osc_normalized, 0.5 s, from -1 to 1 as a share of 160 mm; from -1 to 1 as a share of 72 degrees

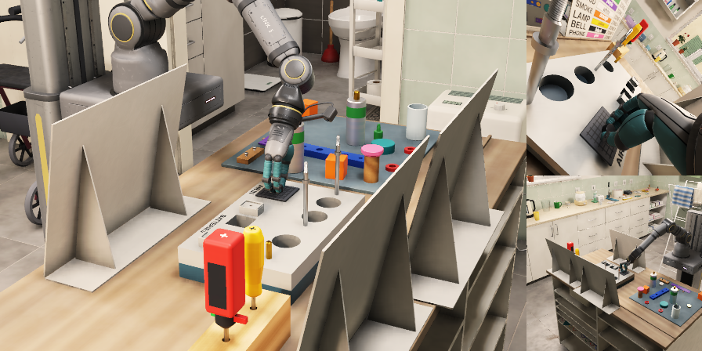R 527 -222 78, -2 0 -100, 2 -100 0, 12, tips 13 26 104, 17 51 105, 3 51 106. Base. Camera 1144 -1468 689, -43 82 -39, 89 46 -1

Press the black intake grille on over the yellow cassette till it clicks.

[-0.005, 0.002, -0.071, 0.000, 0.000, 0.000, 1.00, 0.004, 0.006, -0.006, 0.000, 0.000, 0.000, 0.000, 0.000, 0.000, 0.000, 0.000, 0.000]
